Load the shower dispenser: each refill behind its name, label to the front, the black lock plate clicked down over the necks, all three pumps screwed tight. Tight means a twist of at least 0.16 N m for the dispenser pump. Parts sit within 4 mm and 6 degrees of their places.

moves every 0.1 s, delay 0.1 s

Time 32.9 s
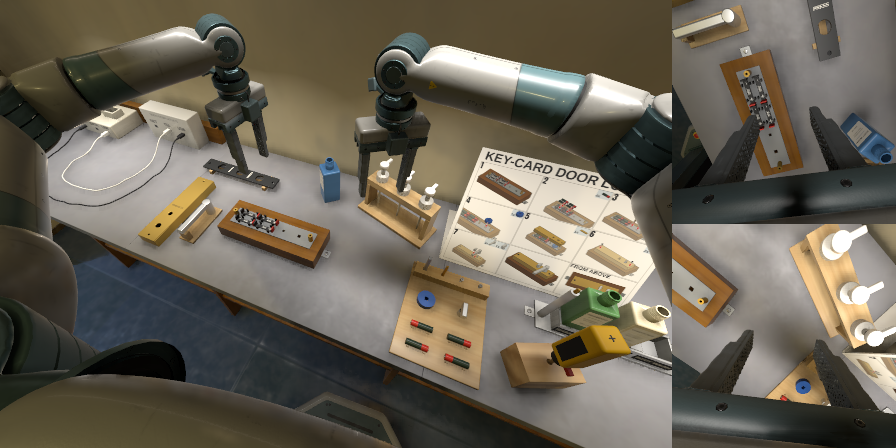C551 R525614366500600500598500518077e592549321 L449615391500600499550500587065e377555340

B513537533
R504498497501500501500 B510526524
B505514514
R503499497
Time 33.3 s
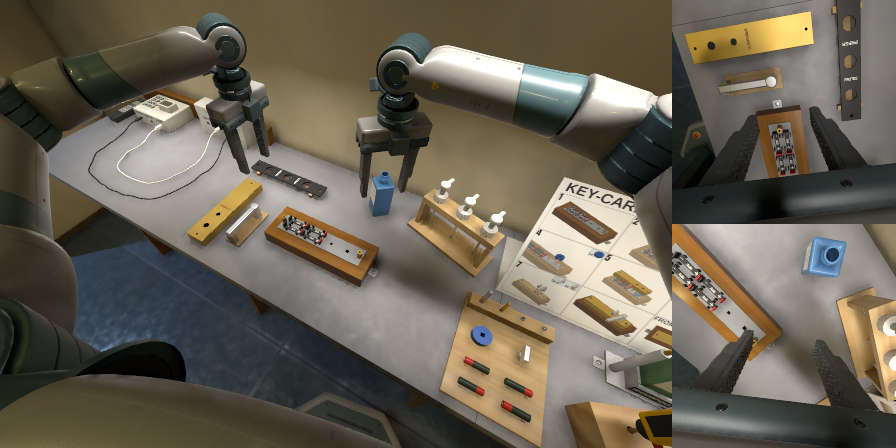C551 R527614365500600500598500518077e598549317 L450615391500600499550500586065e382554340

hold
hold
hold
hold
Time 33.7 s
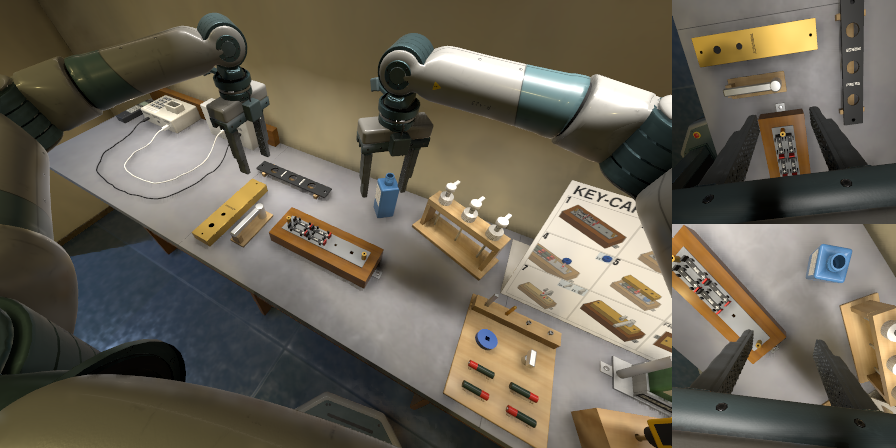C551 R526613366499600500598501518077e595549318 L449614392500600500550500586065e380555342

hold
hold
hold
R506502510 L507507510
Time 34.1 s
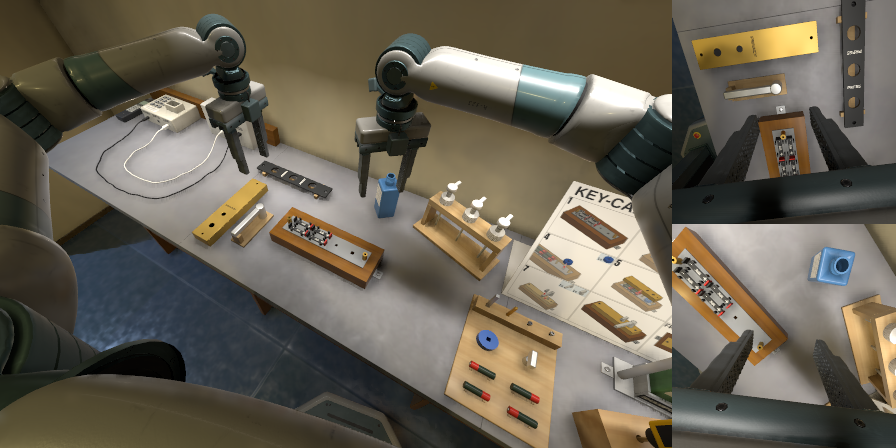C551 R526614366500600500598500518077e597549317 L449615391500600499550501587065e381555341

R510505524500501500500 L511517524
R515509538 L515528538
R519510546 L518532545
R521511549501501500500 L520534547
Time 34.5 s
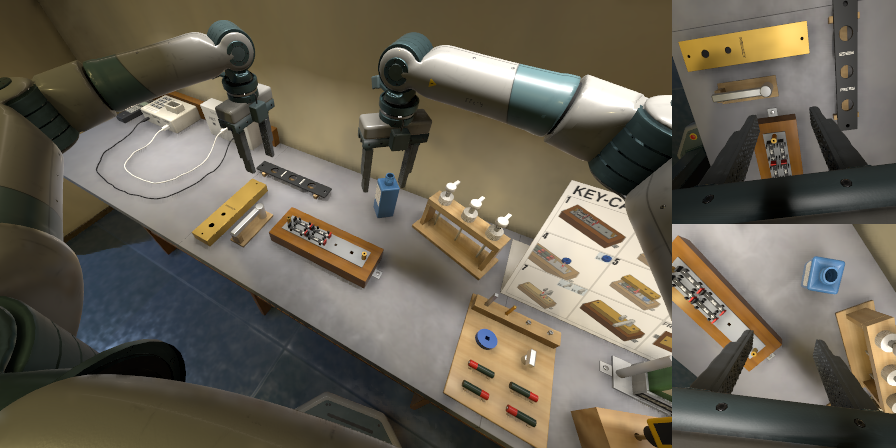C551 R529616375500600499599501517077e592551319 L452621401500600499550501587065e389558347

R522510548501502500500 L520533547
R520508542 L520533547
R517506535 L520533547e553513520
R510504522 L518530543
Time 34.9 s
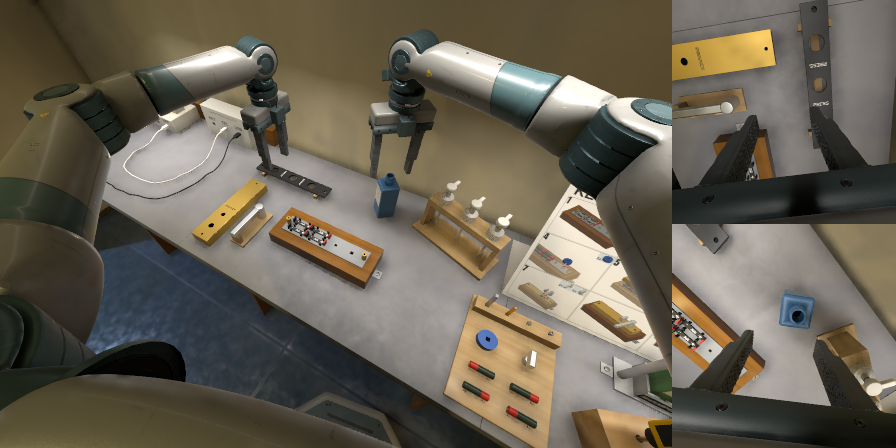C551 R535620391499600499599501515077e584552321 L459633417500600498550502586065e405564354

R506502511 L515525537
L510516523
R501498499
L502501502
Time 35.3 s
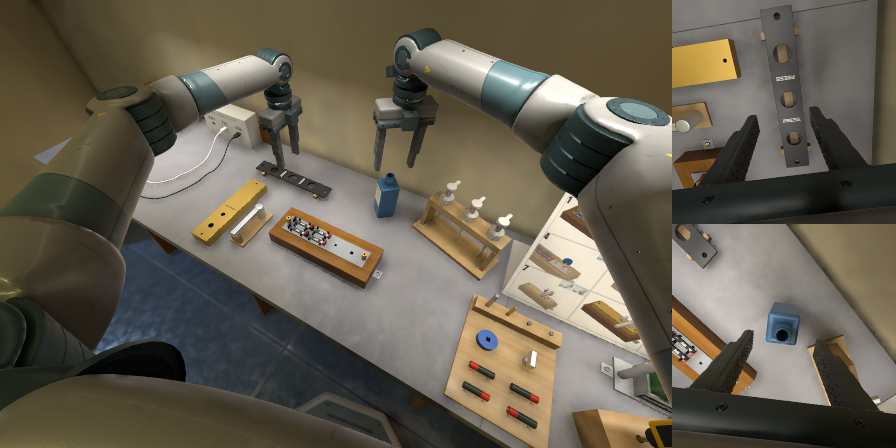C551 R537621395499600500599501515077e581552321 L463641428500600498550502586065e417566357

hold
hold
L501499499501500500500
hold
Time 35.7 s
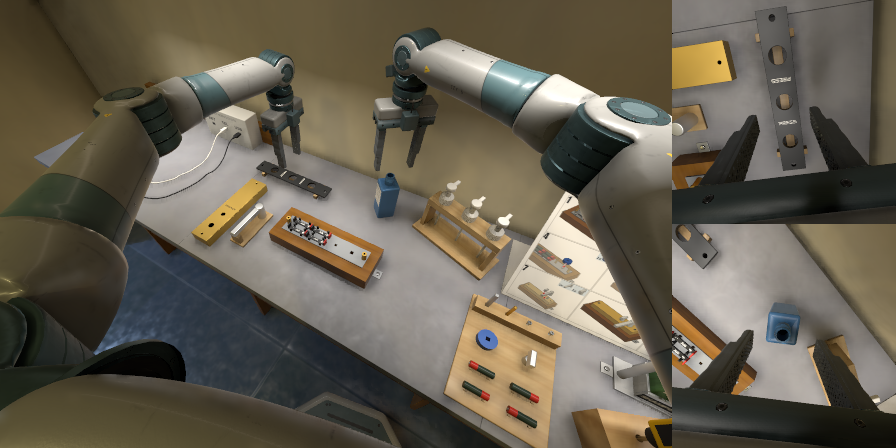C551 R537620395500600500599500515077e582552322 L464641429500600499550501586065e417566357

hold
hold
hold
R500513498500501499500 L499509499
R499527498 L499521499
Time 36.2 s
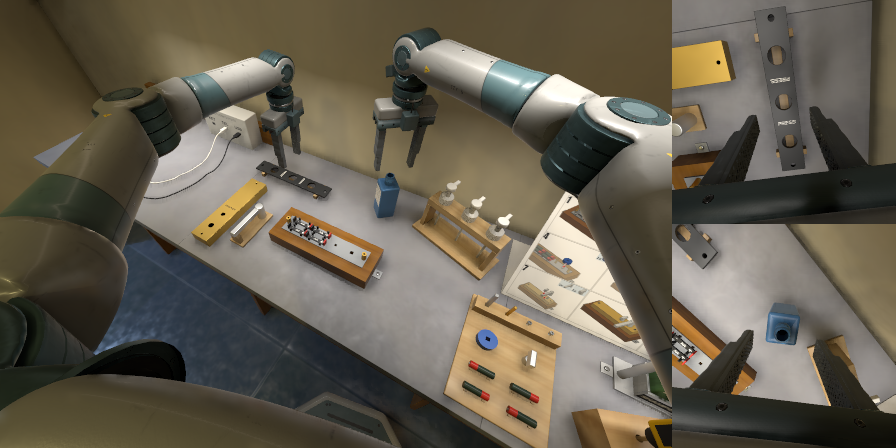C551 R537620395500600500599500515077e581553322 L464641429500600500550500586065e417566357

R499541498 L499533499
R500545498 L500537499
R501543498 L500534498
R501537498 L501527498
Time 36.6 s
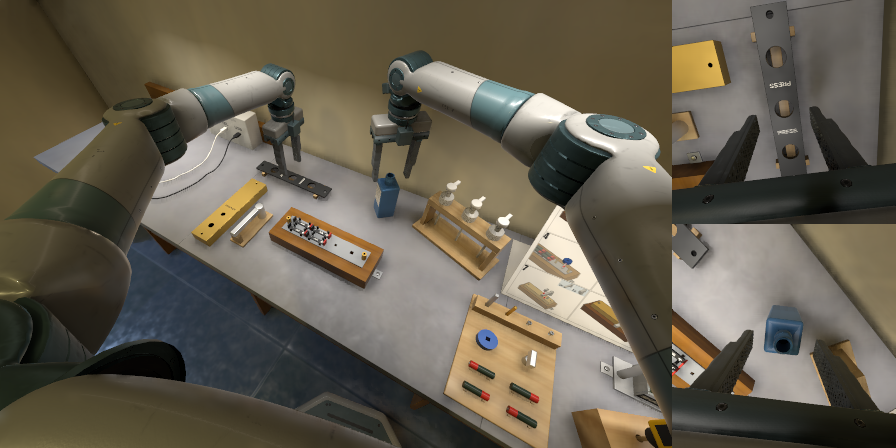C551 R537634395501600499599500515077e580561321 L463653429500600500550500587065e419573357

R501530498 L501522498
R500523498 L501518498
R500515498 L500512498
hold
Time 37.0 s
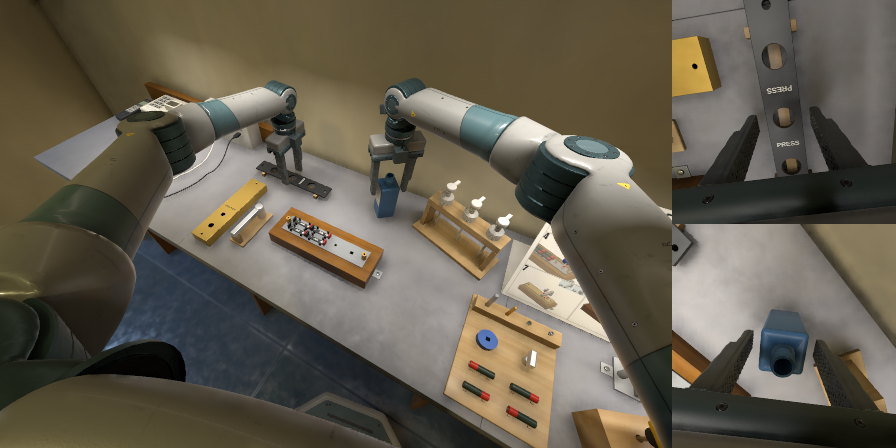C551 R537644395500600500599500515077e578566321 L463661429500600500550500586065e421576356

hold
R501500498501500500465 L501498498500501500470
hold
hold
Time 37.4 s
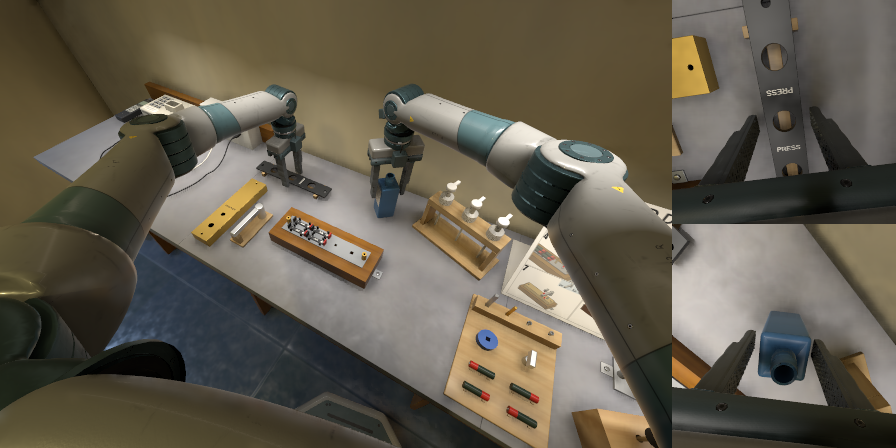C551 R536646395500600500599500515052e579566321 L463662429500600500551500586046e421577356

hold
hold
hold
R501483498 L501482499
R501466498 L501465499e497480503
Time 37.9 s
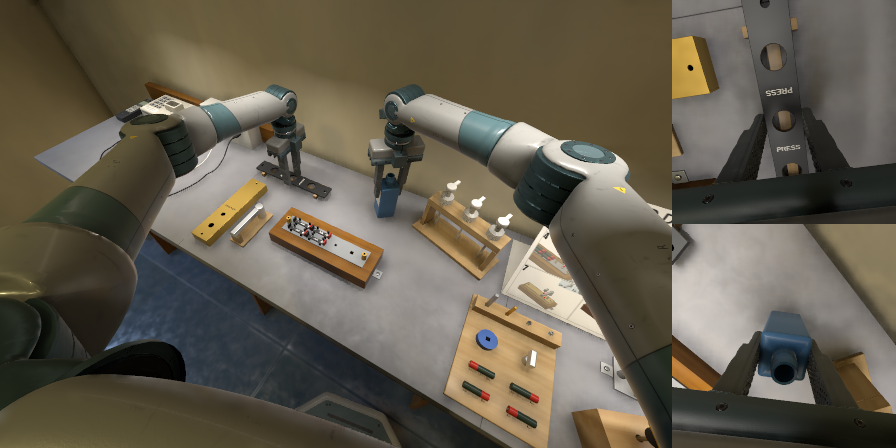C551 R537645395500600500599500515052e579566321 L463661429500600500551500586045e421576356

R500446499 L500446497501499500500e490471504
R501435497500499500500 L498437491500498500500
R502432492500490500500 L497440477500493500500
R506434487500479500500 L495448463500488500500
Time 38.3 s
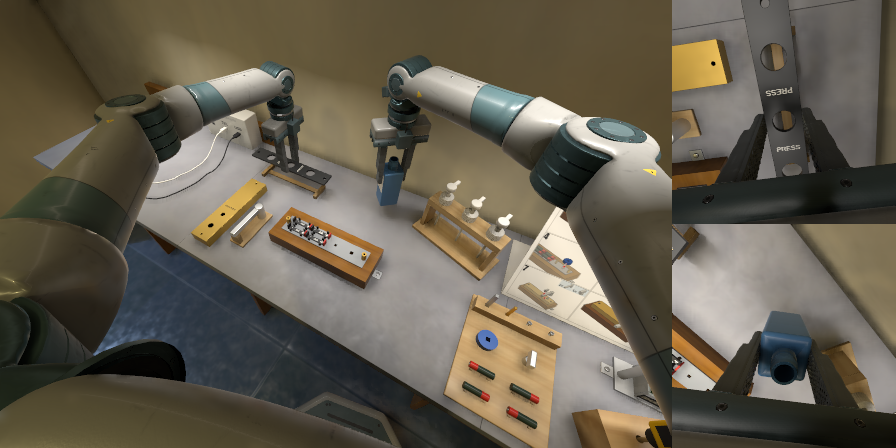C551 R537626395501600501598499518052e582555321 L463642426500600501548499587045e413566356

R510443480500465500500 L493459450499484500500
R513452474499454501500 L492466441499482500500
R514459471499448501500 L491470437499480500500
R515463470499446500500 L491471436499480500500
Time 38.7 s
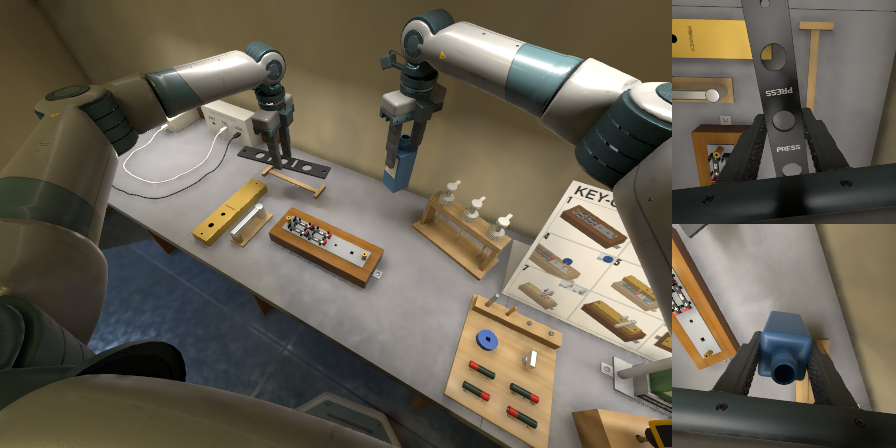C551 R540609388500600501579499561052e592546319 L461630409500600502530499595045e397562350

R515464470500445500500 L491472435498479500500e464490481
R515465470500445500500 L491473435498479499500e467490481
R515465470499445500500 L491473435498479500500e469489481
R515465470499446500500 L492473435498480500500e474490483
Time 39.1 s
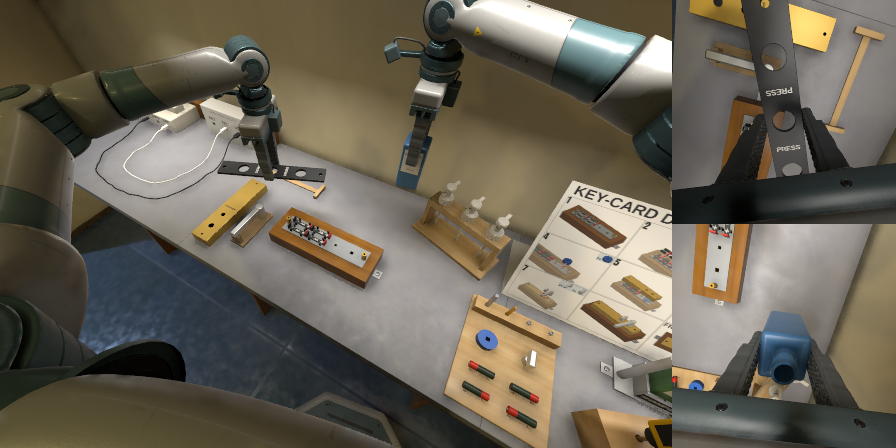C551 R545598378500600501526499596052e602540314 L457621388500600501506499600045e384558343

R513468473499451500500 L492472436498480500500e476490483
R511474477499459500500 L492473437499480500500e477490483
R507482485500474500500 L492475441499481500500
R504491491500487500500 L493479449499484500500
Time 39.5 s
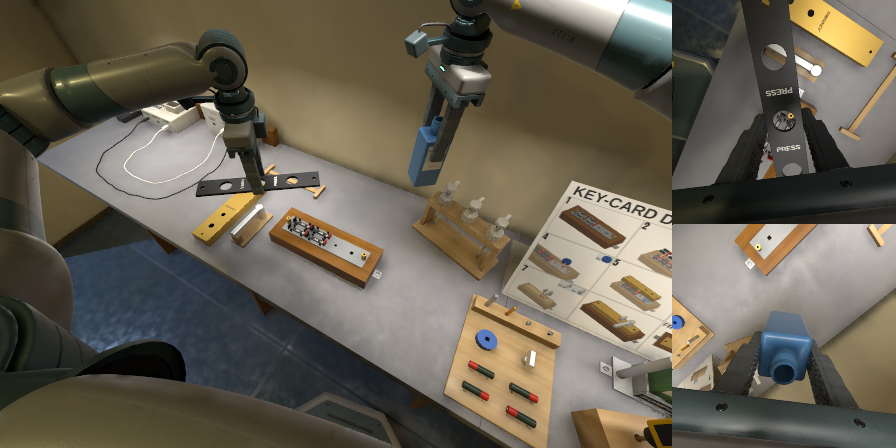C551 R549589371500600500477500597052e608536311 L454612367500600502483498598045e375555337

L495486466498489500500
L498492482
hold
hold
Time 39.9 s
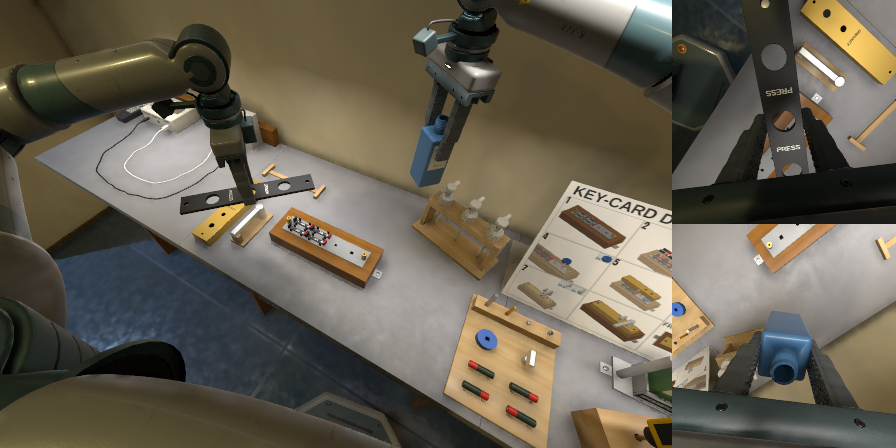C551 R549588370500600500473500596052e609536311 L453609359500600500473500596045e373553335

hold
hold
hold
hold
